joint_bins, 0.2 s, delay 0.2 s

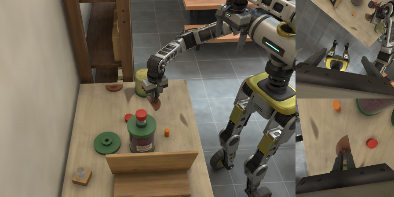R joints 64 27 -56 70 -120 100 -56, 550 -201 112, 1 0 -100, 100 -2 1, 11. L joints 142 7 -100 78 141 -99 71, 341 -22 474, 0 0 -100, 0 -100 0, 110. Torso joints 485. Base. Camera 1012 645 1053, -32 -64 -70, -89 46 -1

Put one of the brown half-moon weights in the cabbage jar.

153 156 105 142 160 127 147 0 128 128 128 128 128 128 128 255 128 128 128 128
